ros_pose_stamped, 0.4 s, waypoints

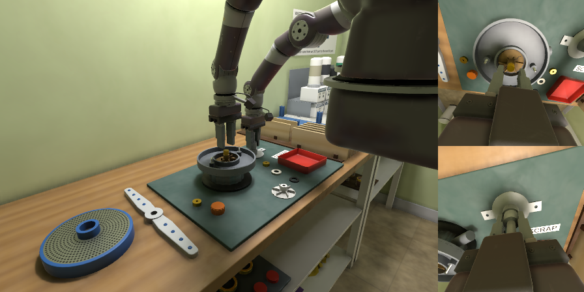R 581 -218 919, 0 0 -100, -1 -100 0, 31. L 510 3 1004, 0 1 -100, -1 -100 -1, 32. Base. Camera -6 497 1266, 69 -62 -36, -68 -74 -3
right_pose: {position: {x: 0.5808, y: -0.2179, z: 0.9191}, orientation: {x: 1.000, y: -0.004, z: 0.001, w: 0.001}}
right_gripper: {position: 0.0305}
left_pose: {position: {x: 0.5095, y: 0.0035, z: 1.0045}, orientation: {x: -1.000, y: 0.005, z: 0.001, w: 0.004}}
left_gripper: {position: 0.0321}
base: {forward: 0.0000, left: 0.0000, turn_left: 0.000}

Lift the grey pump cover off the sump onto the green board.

right_pose: {position: {x: 0.5808, y: -0.2179, z: 0.9191}, orientation: {x: 1.000, y: -0.004, z: 0.003, w: 0.000}}
right_gripper: {position: 0.0206}
left_pose: {position: {x: 0.5095, y: 0.0035, z: 0.9805}, orientation: {x: -1.000, y: 0.005, z: 0.001, w: 0.004}}
base: {forward: 0.0002, left: 0.0007, turn_left: 0.000}
